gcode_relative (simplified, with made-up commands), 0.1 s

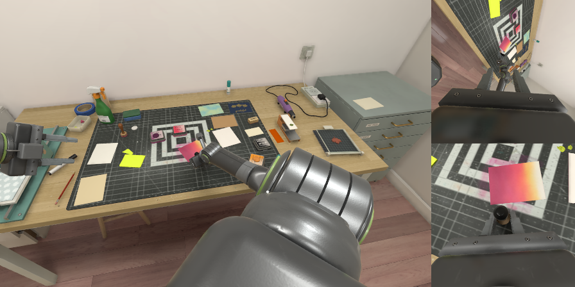R 532 -555 27, 56 -21 -80, -37 -93 -1, 30. L 630 -171 371, -3 -74 -67, 27 -65 71, 44. Camera 103 -71 764, 41 -59 -69, -82 -57 0

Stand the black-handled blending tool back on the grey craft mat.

T1 G91 G1 X0.0 Y-0.1 Z-1.6 A0.0 B0.0 C0.0 S50.5
